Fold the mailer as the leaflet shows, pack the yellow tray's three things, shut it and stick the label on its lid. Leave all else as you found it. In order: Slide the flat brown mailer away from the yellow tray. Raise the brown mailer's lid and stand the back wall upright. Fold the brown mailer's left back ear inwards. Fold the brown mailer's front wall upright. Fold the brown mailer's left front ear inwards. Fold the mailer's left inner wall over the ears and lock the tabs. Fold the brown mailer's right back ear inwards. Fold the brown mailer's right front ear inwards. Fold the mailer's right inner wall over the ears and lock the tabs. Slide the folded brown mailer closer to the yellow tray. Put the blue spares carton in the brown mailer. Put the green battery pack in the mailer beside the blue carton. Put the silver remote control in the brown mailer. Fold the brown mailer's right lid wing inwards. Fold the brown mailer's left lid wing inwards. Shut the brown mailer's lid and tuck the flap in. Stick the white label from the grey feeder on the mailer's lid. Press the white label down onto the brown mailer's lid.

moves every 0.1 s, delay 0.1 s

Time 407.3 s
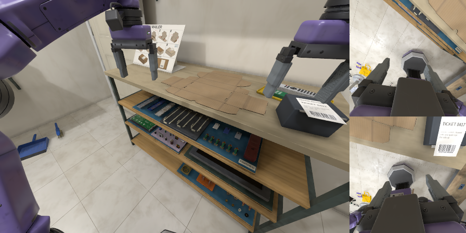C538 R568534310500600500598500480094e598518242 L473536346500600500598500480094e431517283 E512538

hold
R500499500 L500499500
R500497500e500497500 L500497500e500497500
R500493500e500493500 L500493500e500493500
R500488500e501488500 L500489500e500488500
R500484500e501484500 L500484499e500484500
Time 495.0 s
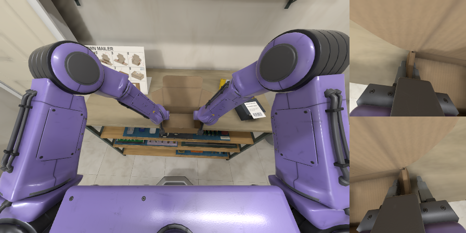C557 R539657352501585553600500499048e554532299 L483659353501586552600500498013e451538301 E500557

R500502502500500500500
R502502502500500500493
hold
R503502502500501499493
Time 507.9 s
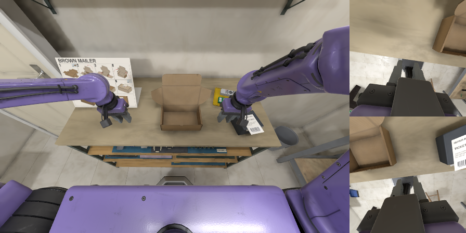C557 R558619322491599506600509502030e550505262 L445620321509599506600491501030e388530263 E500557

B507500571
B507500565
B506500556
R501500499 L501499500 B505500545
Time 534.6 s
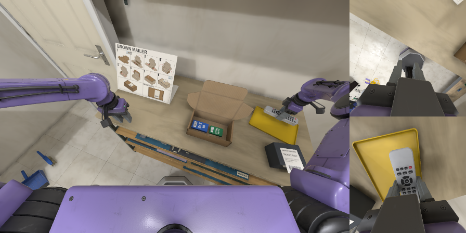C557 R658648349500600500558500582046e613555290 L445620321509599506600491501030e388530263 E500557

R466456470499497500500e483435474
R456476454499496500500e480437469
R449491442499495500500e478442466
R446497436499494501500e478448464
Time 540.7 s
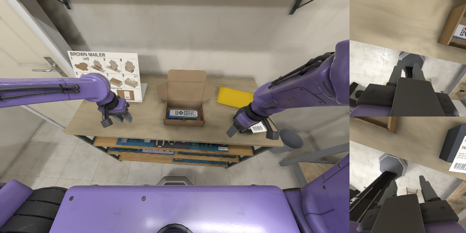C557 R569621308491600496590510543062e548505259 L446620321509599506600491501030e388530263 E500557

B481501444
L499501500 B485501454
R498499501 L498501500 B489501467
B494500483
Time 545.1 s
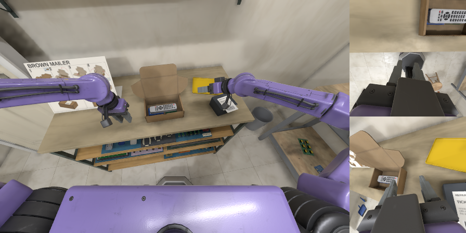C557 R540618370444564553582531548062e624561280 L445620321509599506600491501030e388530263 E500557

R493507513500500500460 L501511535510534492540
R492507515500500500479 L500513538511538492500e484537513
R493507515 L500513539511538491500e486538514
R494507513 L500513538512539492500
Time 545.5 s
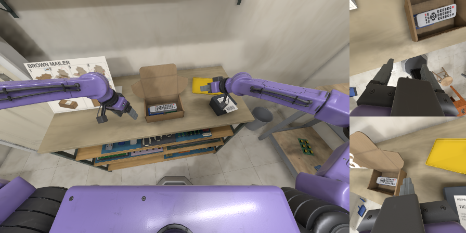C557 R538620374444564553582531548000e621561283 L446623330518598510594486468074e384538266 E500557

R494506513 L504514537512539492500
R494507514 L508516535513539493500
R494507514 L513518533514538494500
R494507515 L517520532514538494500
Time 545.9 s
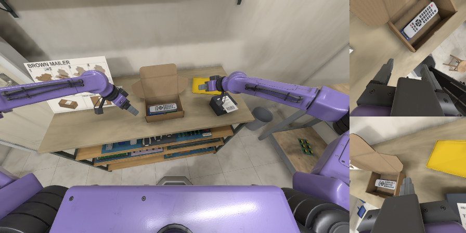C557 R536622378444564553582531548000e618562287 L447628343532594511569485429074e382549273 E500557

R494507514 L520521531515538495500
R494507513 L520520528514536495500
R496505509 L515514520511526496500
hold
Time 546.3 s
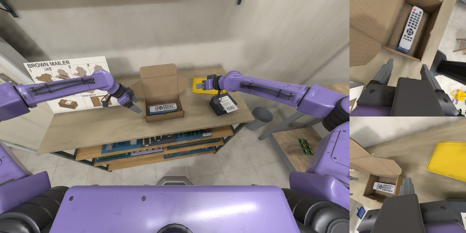C557 R534624383444564553582531548000e614563291 L452635353542590510532495405074e386556282 E500557

R499500501
hold
hold
hold
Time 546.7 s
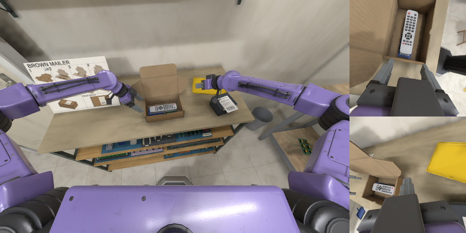C557 R533625384444564553582531548000e613564292 L454636356545589509520500402074e387558284 E500557

hold
hold
R500500500 L501500501
hold
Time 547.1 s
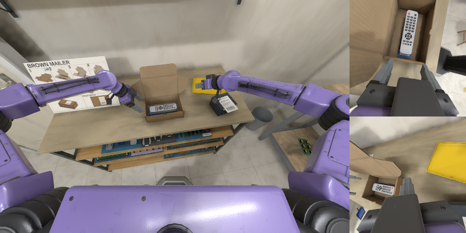C557 R533625384444564553582531548000e613563292 L454636355545589509520500402074e387558284 E500557

hold
R500500501
hold
hold
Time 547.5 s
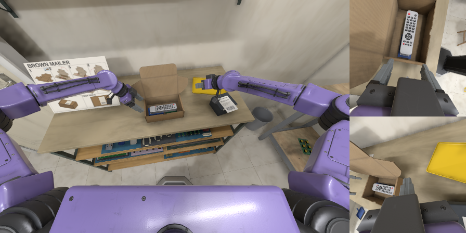C557 R533625384444564553582531548000e613564292 L454636356545589509520500402074e387558284 E500557

L500500500
R497501503 L500506500
R491504509 L499518499e501510504
R483507518 L499525499e501511504
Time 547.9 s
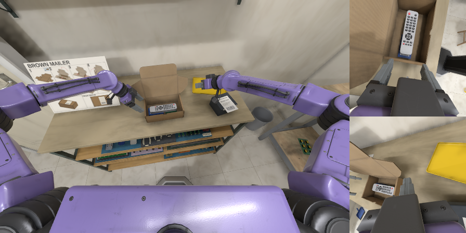C557 R533625385444564553582531548000e613564293 L454637356545589509520500402074e388558285 E500557

R476510528 L499524499e501512504
R471512535 L499519500
R470513539 L500516500
R472509527501501499500 L500512500
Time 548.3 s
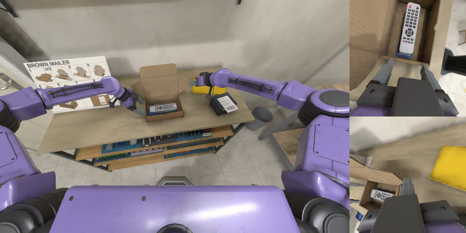C557 R525628394444564553582531548000e605567299 L454645356545589509520500402074e388562286 E500557

R478503505501503498500
R486498482501504496500e491466501 L499509499
R493495467501506495500e495446493
R492497461501508492500e494448491
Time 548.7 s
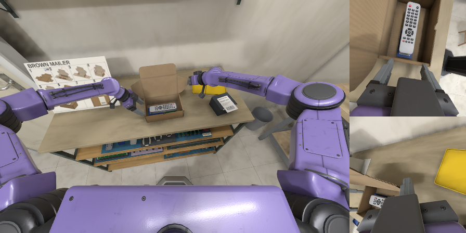C557 R519629396448565556584528546000e596565304 L453645356545589510521500402074e387563286 E500557

R489497463501511489500e490459494
R484497468502513487500e485474499
R476496474503515485500e473482506
R467496481502516485500
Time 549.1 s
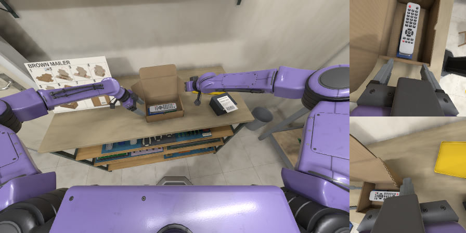C557 R517628385461569561591519537000e594551303 L454645356546588510521500402074e388563287 E500557

R459496489499514485500
R456497498496511487500
R458498507493507491500
R462499514490503494500e455511510
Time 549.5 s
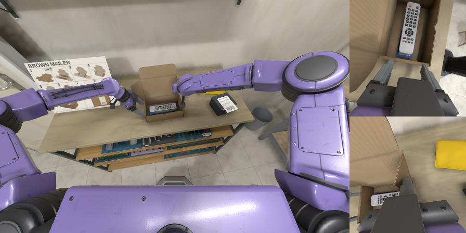C557 R504627380485574565598502521000e578546306 L454645356546588510521500402074e388563286 E500557

R468500520490501497500
R476500521491500498500
R485501515494499499500
hold
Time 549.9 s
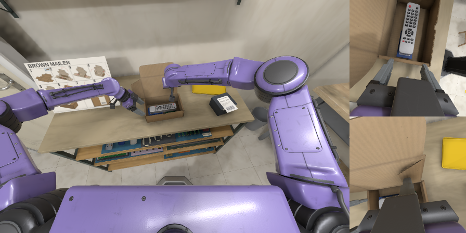C557 R494626386489581557598499519000e564551309 L454645356546588510521500402074e388563286 E500557

hold
R500500500
R502497492
R503493484499500500500
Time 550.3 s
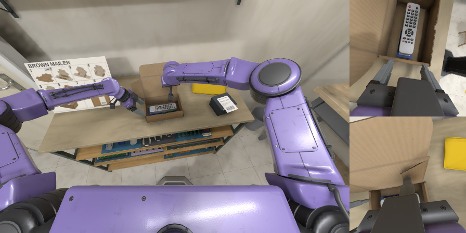C557 R493626386489582556598500520000e562552309 L454645356546588510521500402074e388563286 E500557

R504491478
R504491479498500500500
R503495486
R502498494
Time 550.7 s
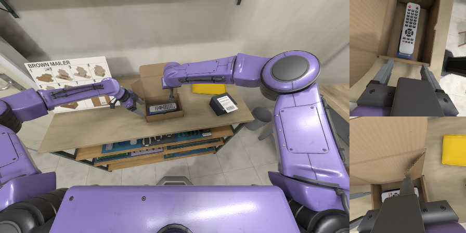C557 R494623379489583555598500520000e566547308 L454645356546588510521500402074e388563286 E500557

hold
hold
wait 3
R499502502
hold
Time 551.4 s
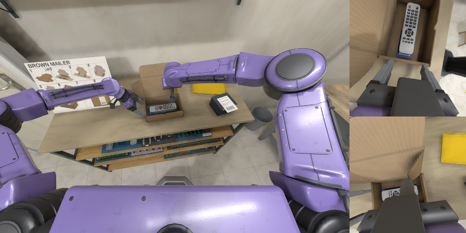C557 R495623378489583555598500520000e567546307 L454645356546588510521500402074e388563286 E500557

hold
hold
R506501487494491499540e519504500 L500500500500501502460
R512501472488481498540 L500491500500501502460
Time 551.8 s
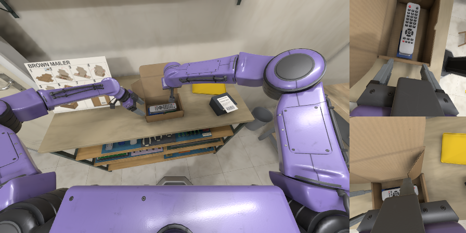C557 R495623378489583555598500520000e567546307 L454645356546588510521500402074e388563286 E500557

R518500460483473497540 L499482500500499502460
R520499457482469497535 L497474498500495501466
R521500463486467498500e543516495 L488473491499485499500
R520503474491466499500e540523496 L479474485499474498500
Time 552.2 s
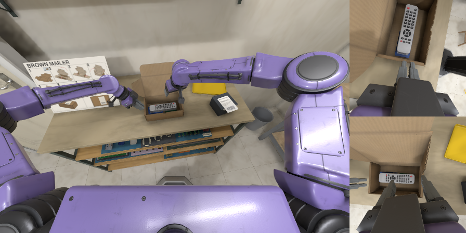C557 R499623367480591538590502543076e579547305 L454641355545589510522500402000e387560284 E500557

R521507486496465500500e537528496 L472477481498465497500e471491455
R521509494499464501500e532529496 L471478482498462495500
R522510498500464502500e528529495 L474482491500462492500
R523510499501464502500e524530495 L476485502502463488500
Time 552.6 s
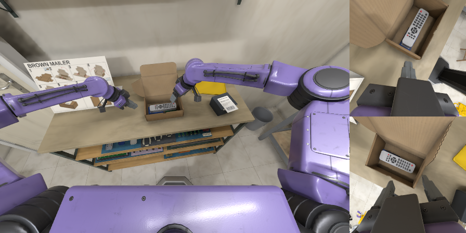C557 R506624361470593521567505574076e592555304 L446633350542588524553497415000e379557271 E500557

R523510499501464503500e518527496 L479488513504464485500
R522511500501464503500e513525497 L479490520506465483500
R519512502501464503500e505523500 L480491524507466482500
R514514506502464503500e497525504 L480492525507466481500
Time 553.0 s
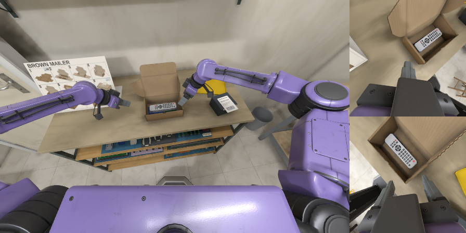C557 R514628361461592507532506595076e598564303 L438628353540580544582490444000e373560260 E500557

R502520516504464504500 L480492525507466481500
R491524524506467506500 L481492524507467482500
R488521521505477505500 L487495517506476487500
R492513513 L492497510
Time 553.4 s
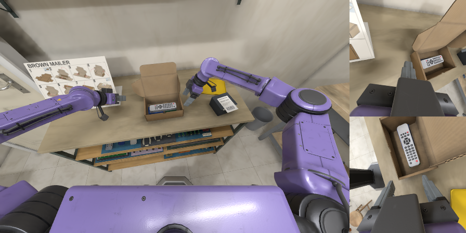C557 R516633365457590493491503600076e594573306 L431625361534568565594474477000e371564256 E500557

R496504505502495501500
hold
hold
hold
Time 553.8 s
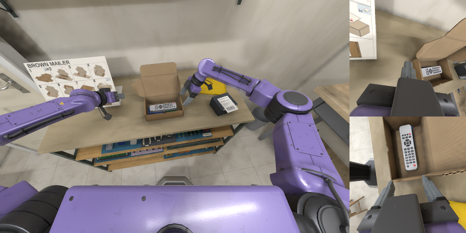C557 R514637368455589491480500598076e589576307 L430625363531564571594469487000e371564256 E500557

R500513503500501500500 L503504516496501500500
R501523505500502500500 L506507531494501499500
R501527505 L510510544494501499500
R502523504 L514513548
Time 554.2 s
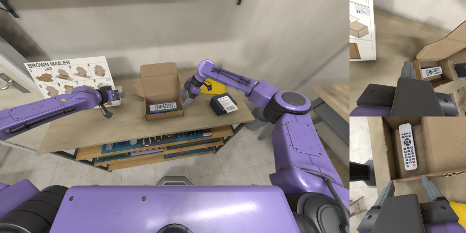C557 R514639369455589491480500598076e589577308 L430625367531565569594468488000e374561262 E500557

R500518501 L515514549
R500514500 L516513544
R500511499 L518507523500499502500e523495529
L520501500500497503500e512490511
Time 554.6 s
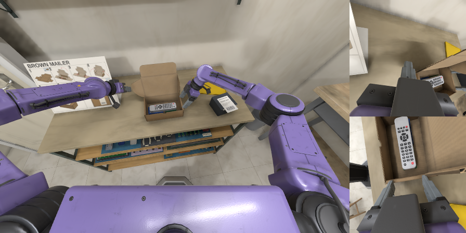C557 R514645369455589492482500598075e587580308 L434629381532568566594467488000e384555278 E500557

L519496479499495505500
L517493469499493507500
L520492468498490511500
L525492474498487514500
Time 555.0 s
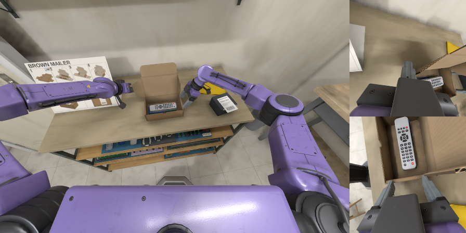C557 R514645370454588492482499598075e587580308 L440630379526570567596472493000e386553281 E500557

L533493482497485517500
L539494490497485517500
L542496501494487516500
L542497511492489512500
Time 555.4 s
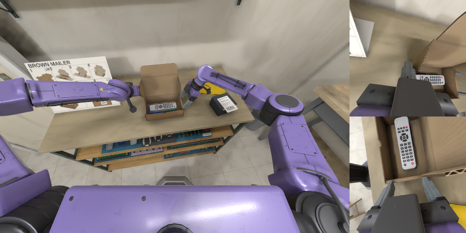C557 R514645370454588492482499598075e587580309 L450627372503574567599488508000e393547286 E500557

L538499520489493507500
L533500526489497502500e543503525
L525502529489500499500e530512520
L517502529490501499500e522515516
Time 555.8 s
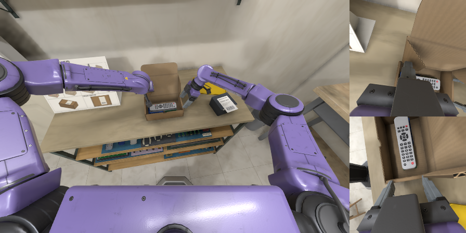C557 R514645370454588492482499598075e587580308 L461626377489580559598500519000e411543297 E500557

L509502522493501499500
L505501513
hold
L501500502
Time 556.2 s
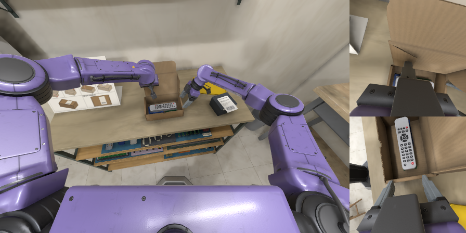C557 R514645370454588492482500598075e587580308 L466626384490585551598501518000e417546302 E500557

L502497494
L503494486499500500500
L504490480
L504490479498500499500
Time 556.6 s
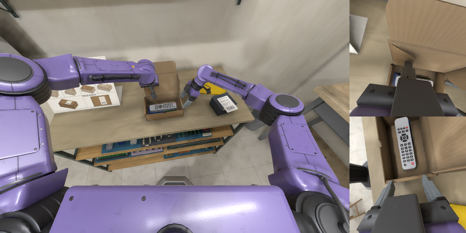C557 R514645370454588492482499598075e587580308 L466625382490585551598500518000e417545301 E500557

L503493485
hold
hold
L500501501
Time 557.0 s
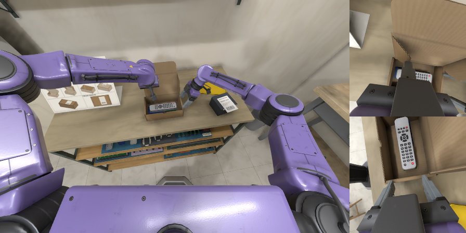C557 R514645370454588492482499598075e587580309 L467622376491586550598500518000e415541298 E500557

hold
hold
hold
hold
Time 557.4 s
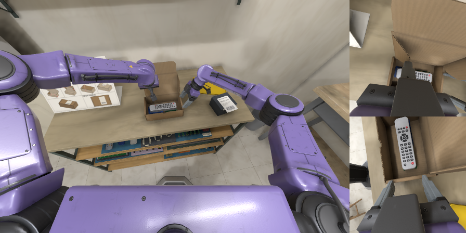C557 R514645370454588492482499598075e587580308 L467622376491586550598500518000e415541298 E500557

L500502504
hold
hold
hold
hold
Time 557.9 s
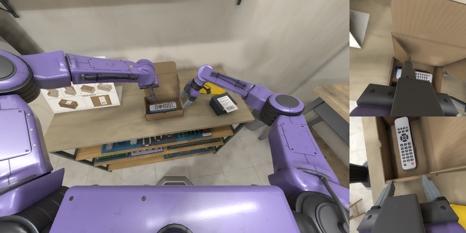C557 R514645370454588492482499598075e587580308 L467622376491586550598500518000e415541298 E500557

L503481491498501501540e496491493
L505463481497504503540e492482486
L503457475499512508536e488478481
L499467474501522515500e485481481
